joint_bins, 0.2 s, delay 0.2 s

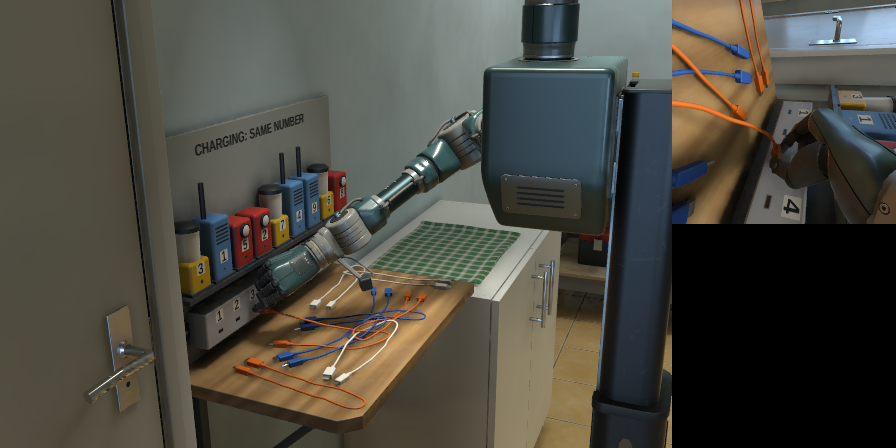R joints 61 46 -99 95 -12 -8 23, 579 -51 67, 75 8 -66, -1 99 10, 2, tips 20 35 123, 16 60 125, 7 45 63, -10 43 56, -22 42 51. Torso joints 820. Base. Camera -146 1043 625, 43 -85 -29, -90 -44 -3

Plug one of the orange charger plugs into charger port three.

128 128 128 128 128 128 128 0 128 128 128 128 128 128 128 128 128 128 128 128 128 128 128 128 128 128 128
